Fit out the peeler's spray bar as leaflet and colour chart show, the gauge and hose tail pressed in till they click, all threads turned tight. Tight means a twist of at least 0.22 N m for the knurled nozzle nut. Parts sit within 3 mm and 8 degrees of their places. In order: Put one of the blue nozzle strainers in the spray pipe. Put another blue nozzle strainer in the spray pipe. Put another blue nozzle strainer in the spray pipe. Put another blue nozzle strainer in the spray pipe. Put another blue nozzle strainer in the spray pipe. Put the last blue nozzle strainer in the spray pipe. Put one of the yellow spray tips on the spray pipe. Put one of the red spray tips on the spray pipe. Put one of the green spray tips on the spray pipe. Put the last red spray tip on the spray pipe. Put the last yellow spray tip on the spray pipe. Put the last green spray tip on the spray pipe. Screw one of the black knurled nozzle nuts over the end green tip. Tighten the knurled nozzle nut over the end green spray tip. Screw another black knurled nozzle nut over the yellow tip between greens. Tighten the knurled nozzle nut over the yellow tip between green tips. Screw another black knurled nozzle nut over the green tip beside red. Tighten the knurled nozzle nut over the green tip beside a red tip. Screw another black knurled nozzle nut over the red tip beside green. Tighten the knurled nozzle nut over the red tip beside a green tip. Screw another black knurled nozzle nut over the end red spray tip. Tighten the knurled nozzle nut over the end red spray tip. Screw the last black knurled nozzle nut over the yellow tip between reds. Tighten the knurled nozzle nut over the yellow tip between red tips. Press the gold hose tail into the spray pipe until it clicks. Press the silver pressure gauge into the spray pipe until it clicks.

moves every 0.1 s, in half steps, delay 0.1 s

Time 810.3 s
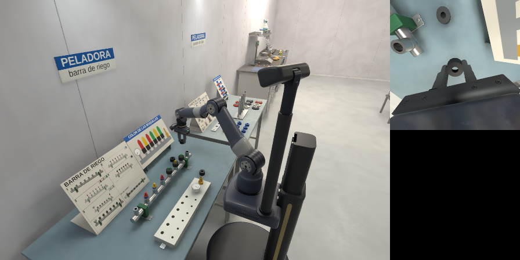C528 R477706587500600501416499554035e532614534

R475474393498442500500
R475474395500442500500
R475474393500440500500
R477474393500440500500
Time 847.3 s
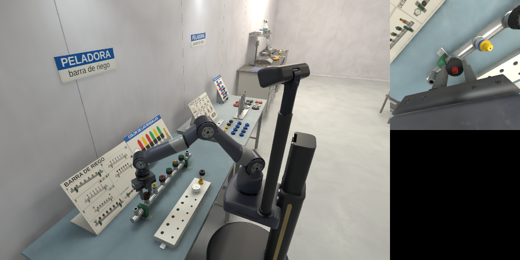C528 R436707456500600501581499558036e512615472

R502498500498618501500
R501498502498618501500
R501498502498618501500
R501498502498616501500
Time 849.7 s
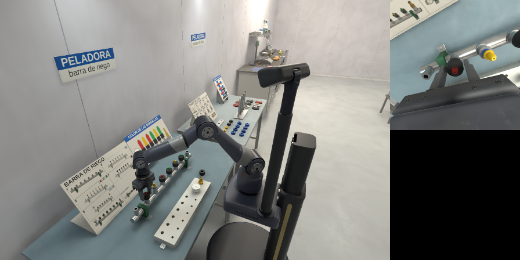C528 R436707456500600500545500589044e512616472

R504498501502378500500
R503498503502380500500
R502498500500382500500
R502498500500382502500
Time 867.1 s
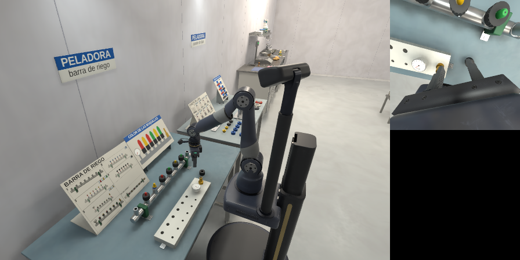C528 R502702518499600500481500598054e560588493

R558562558502440499500
R538576538502460499500
R521576522502478499500
R508556508
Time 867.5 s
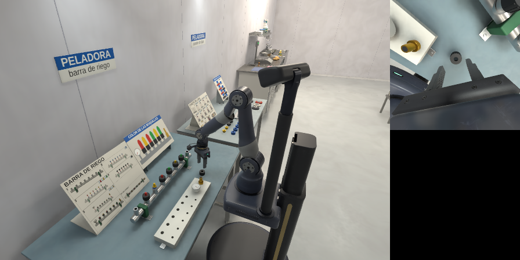C528 R513717528500600500445500583054e554590501

R503534503
R500518500500500500500
R500510500
R500504502
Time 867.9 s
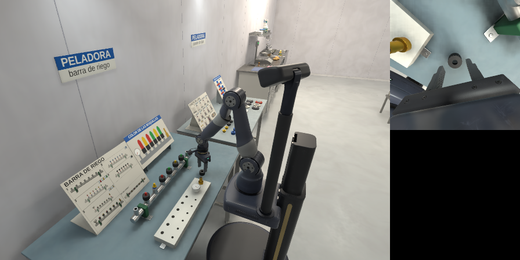C528 R513722529500600500444500583054e550592504

R502502500
hold
R500500500
hold
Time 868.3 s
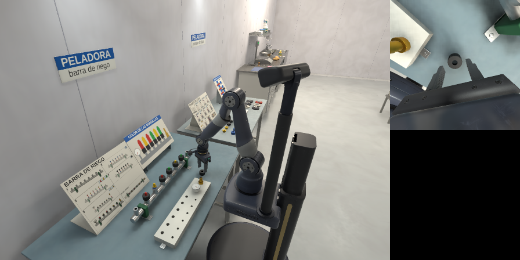C528 R513723529500600500444500583054e550592505

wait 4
R500500500
hold
hold
R500514500
R500528498
R502532499
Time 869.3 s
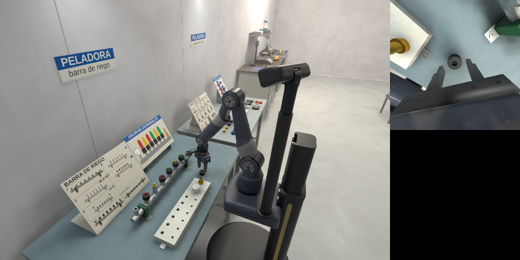C528 R513724529500600500444500583054e548593505

R502528500
R502520500
R500512500500500500474
hold
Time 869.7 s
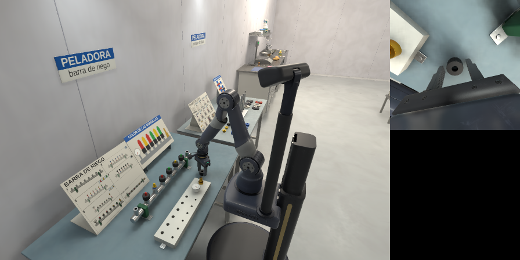C528 R513730528500600500444500583054e543596508

hold
hold
hold
hold
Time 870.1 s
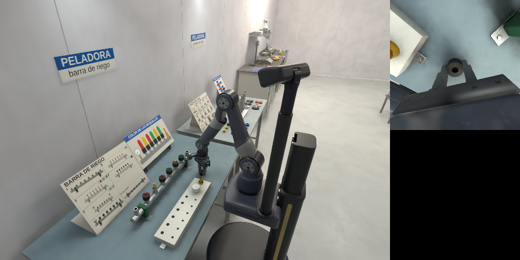C528 R513731528500600500444500583036e543596509

R502496500
R500478498500498500490
R497454495500496500500
R486428488500486500500
R475414477500472500500
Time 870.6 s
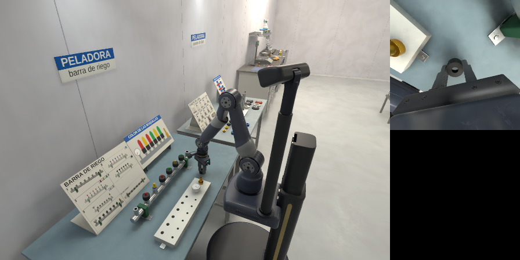C528 R512724528500600500442500582036e550592504

R454418462500452500500
R439434448500434500500
R425454438500422500500
R420468433498416501500
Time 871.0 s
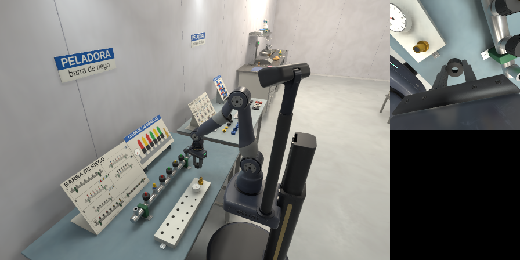C528 R501708519500600501415500553036e555589495

R419474430498414500500
R419474430500414500500
R417474430500414502500
R418474432498414501500
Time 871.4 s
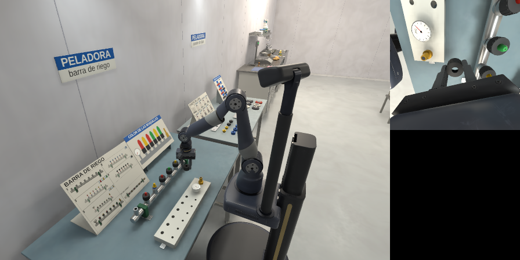C528 R486703506501600501400501500036e549591492

R420476433498414500500
R420476433500414500500
R420474433500416502500
R418474432500416502500
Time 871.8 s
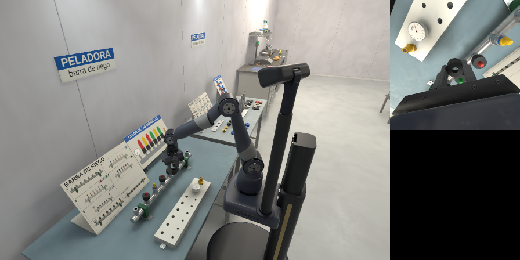C528 R468698492501600501420501440036e539595488

R421474435500416502500
R429478439500422502500
R446488453498440501500
R463502468498458500500
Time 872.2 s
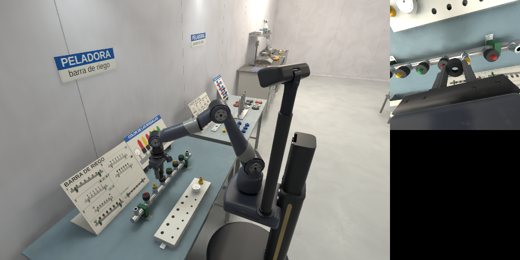C528 R450692477500600501470501405036e528601482

R479512484500476500500
R495518497
R502514500
R504508501
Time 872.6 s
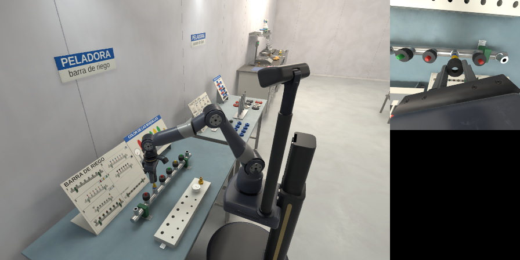C528 R445694473500600500490500400036e523605480

R502504500
hold
hold
hold
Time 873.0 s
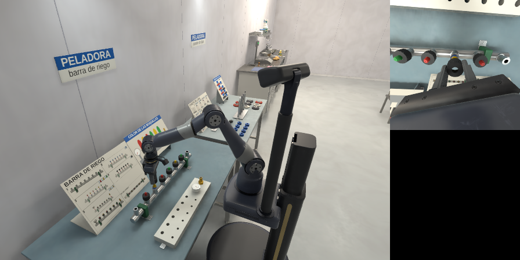C528 R445696473500600500490500401036e522605480

hold
hold
R503498503
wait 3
R504510501
R504524501
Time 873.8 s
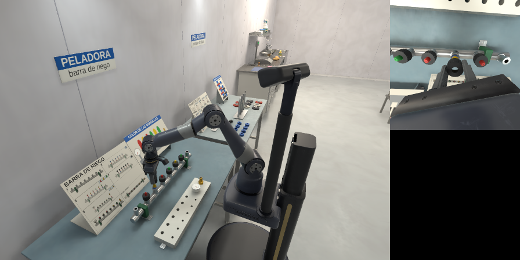C528 R445696473500600500490500401036e522605480

R502534500
R502534500
R502530500
R501524502
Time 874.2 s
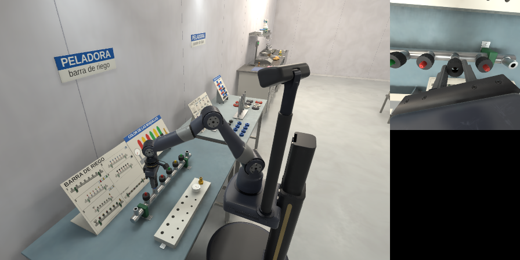C528 R445703473500600500490500401036e520607480

R503518503
R503510503
R502504500
hold
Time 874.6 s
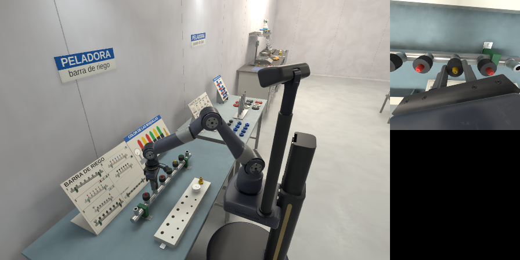C528 R445707473500600500490500401036e519608480

hold
hold
R503498503500548500500
R503498503500598500500
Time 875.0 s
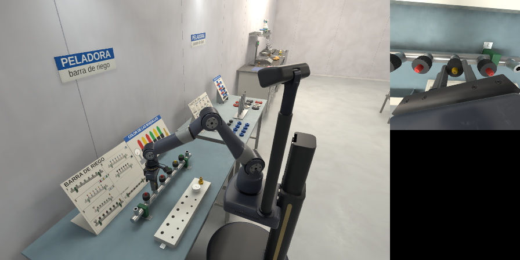C528 R445707473500600500486500401036e519608480

R503498503500618500500
R503498503498616500500
R503498503498618500500
R503498503498620500500
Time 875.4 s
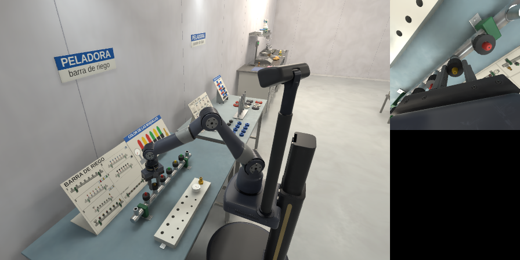C528 R445707473500600500416500446036e519608480

R503498503498618500500
R503498503498618500500
R503498503498618500500
R503498503498622500500
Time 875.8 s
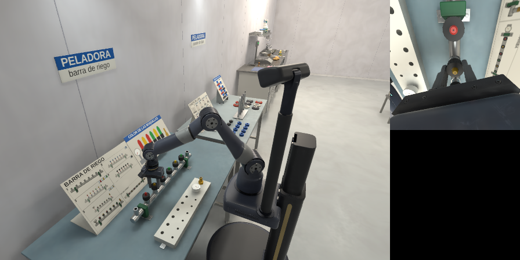C528 R445707473500600500405500530036e519608480

R503498503500620500500
R503498503498618500500
R503498503498620500500
R503498503498620500500
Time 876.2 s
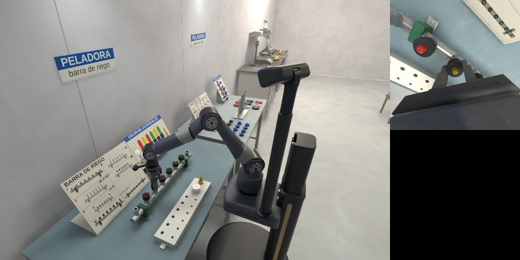C528 R445707473500600500463500593036e519608480

R503498503498620500500
R503498503498618500500
R503498503498618500500
R503498503498620501500
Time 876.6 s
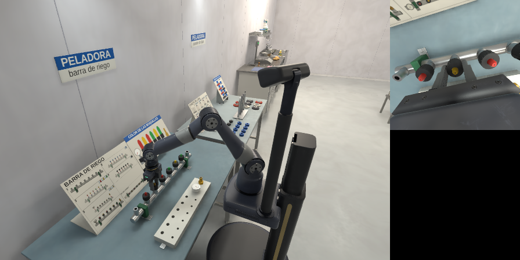C528 R445707473500600501548499588036e518608480

R504498501498620501500
R504498501498620501500
R504498501498620501500
R504498501498618501500
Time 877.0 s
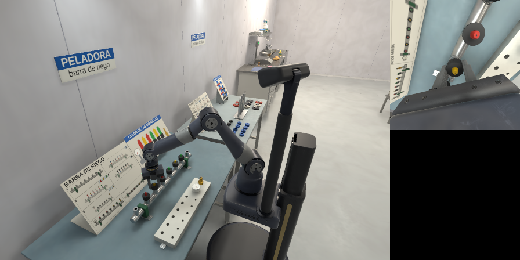C528 R445707473501600501598499518036e518608480

R503498503498620501500
R503498503498618501500
R503498503498618501500
R504498501500616502500
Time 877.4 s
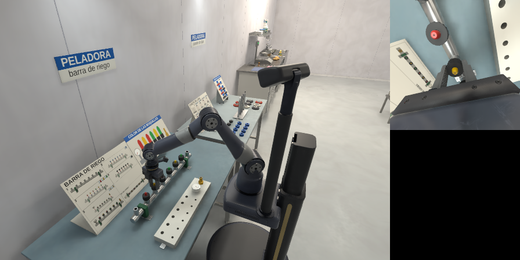C528 R445708473500600500576500435036e518608480

R503498503500586500500
R503498503500552500510
R503498503500526500508
hold
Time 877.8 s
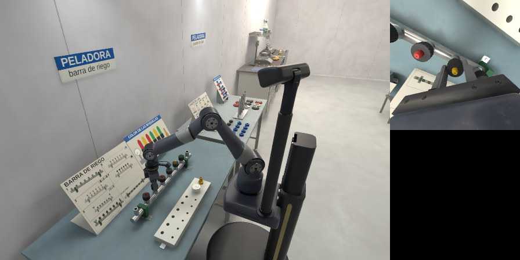C528 R445708473500600500531500405042e518608480

hold
hold
hold
R502498500500450500500
R502498500500400500500
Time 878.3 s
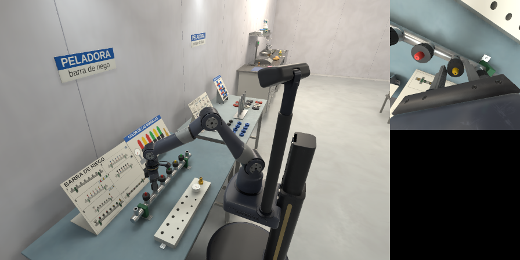C528 R445708473500600500530500404044e518608480

R502498500500380502500
R502498500500382502500
R502498500502382500500
R502498500502380500500
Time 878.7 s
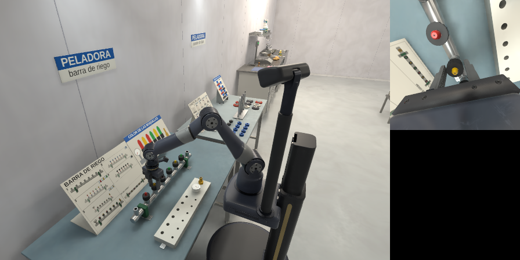C528 R445708473500600500589500455044e519608480

R502498500500378500500
R502498500500378500500
R501498502500378500500
R502498500500380500500
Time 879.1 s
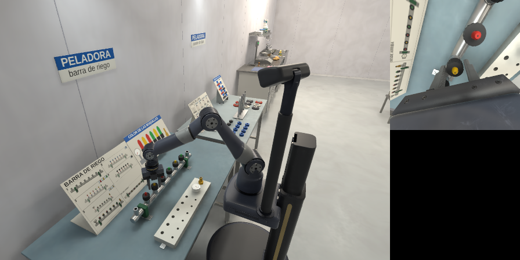C528 R445708473500600500585500552044e518608480

R504498501500382502500
R504498501501380502500
R501498502502378500500
R502498500502380500500
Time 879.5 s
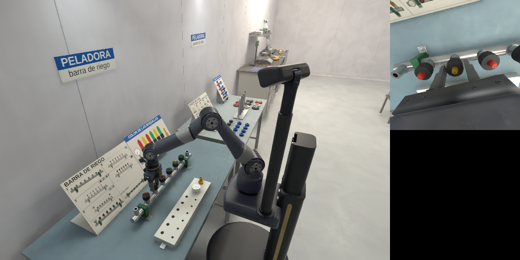C528 R445707473500600500513500599044e519608480

R502498500500378500500
R502498500500380500500
R501498502500380500500
R503498503502380500500
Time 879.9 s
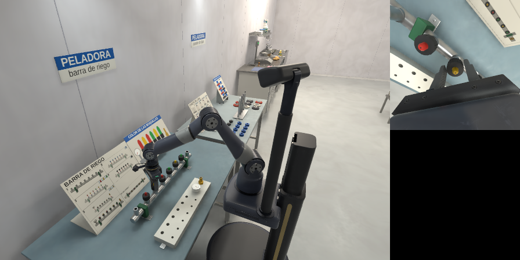C528 R445707473500600500439500579044e518608480

R503498503501380502500
R502498500500388502500
R502498500500416500500
R502498500502446500484
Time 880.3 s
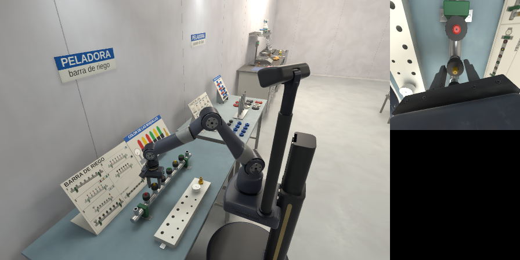C528 R445707473500600500400500504044e519608480

R502498500500474500500
hold
hold
R503500503500510500500
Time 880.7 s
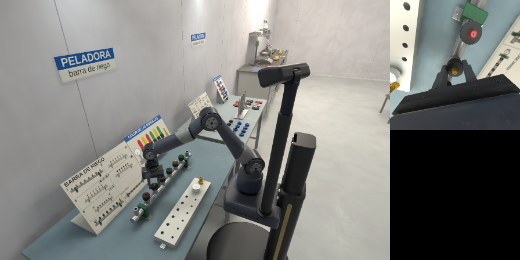C528 R445707473500600500402500478036e518608480

R503500503500550500500
R503500503500594500500
R503500503500618500500
R503500503500622500500
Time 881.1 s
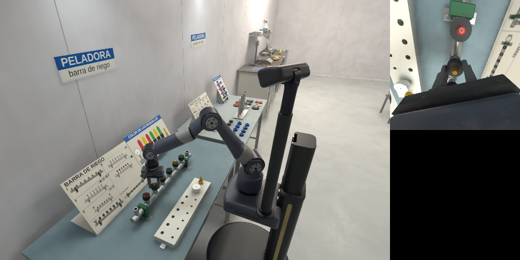C528 R445707473500600500401500514036e519608480

R504500501498620500500
R504500501498620500500
R504500501498622500500
R504500501498622500500
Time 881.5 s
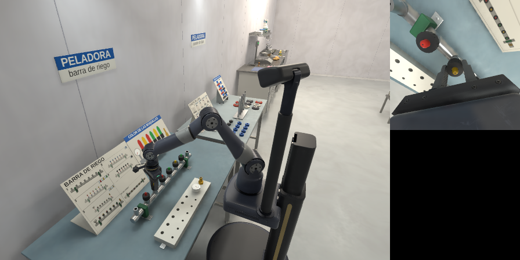C528 R444707473500600500449499586036e519608480

R504500501498622500500
R504500501498620500500
R504500501496620499500
R504500501496620499500
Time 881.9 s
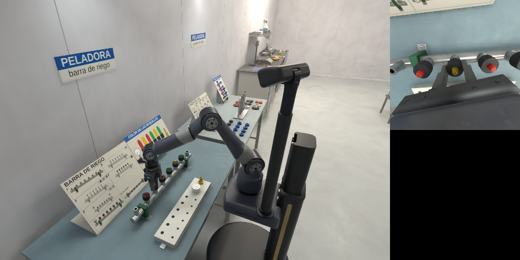C528 R444708473500600501536499593036e518608480

R504500501498622501500
R504500501498620501500
R504500501498618501500
R504500501498620501500
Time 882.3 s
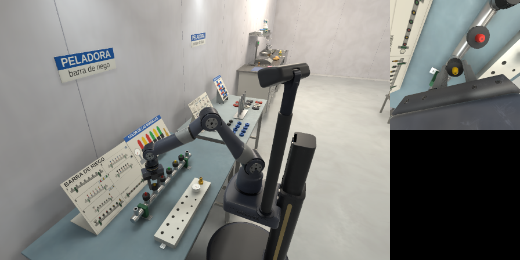C528 R445708473500600501595499530036e518608480

R502500500498620500500
R502500500500622500500
R502500500500618500500
R502500500498614500500
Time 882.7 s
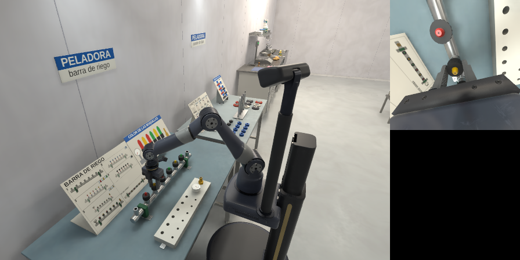C528 R445708473500600500583500444036e518608480

R502500500500588500500
R502500500500554500510
R502500500498524500508
R502498500500508500500
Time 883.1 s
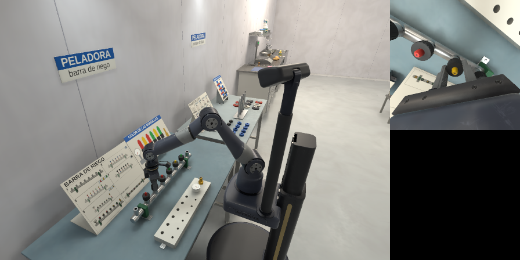C528 R445708473500600500533500406038e518608480

hold
hold
hold
R503498503500450502500
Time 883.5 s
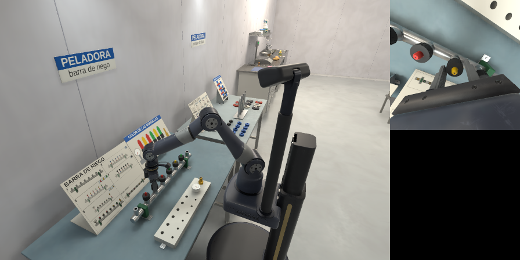C528 R445708473500600501530500405044e518609480

R503498503500400502500
R502498500500384500500
R502500500500382500500
R502500500500380500500
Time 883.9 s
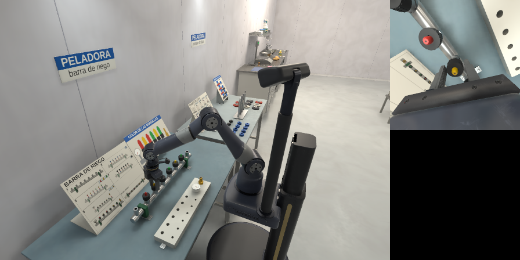C528 R445708473500600500584500445044e518608480

R501498502502378500500
R502498500502380500500
R502498500500380500500
R504498501500382500500
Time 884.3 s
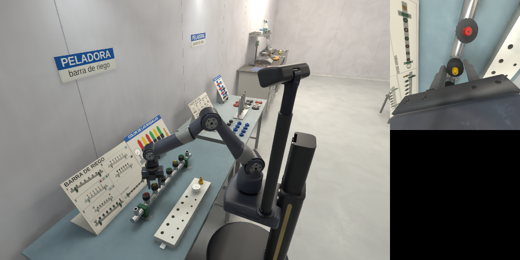C528 R445708473500600501598500521044e518609480

R503498503500380502500
R502498500500378502500
R501498502502378500500
R502498500502378500500
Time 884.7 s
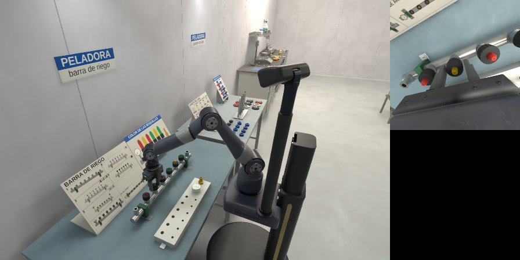C528 R445708473500600500545500589044e519608480

R502498500500380500500
R502498500500380500500
R503498503502382500500
R503498503502380500500
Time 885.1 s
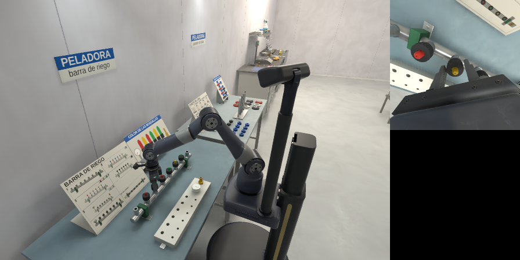C528 R445708473500600500448500585044e518608480

R502498500500382500500
R502498500500380500500
R502498500500384502500
R502498500500412502500
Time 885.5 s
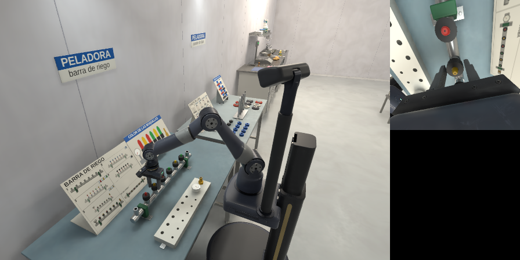C528 R445708473500600500401500513044e518608480

R501498502502448500484
R503500503502476500500
R504500501500492500500
hold
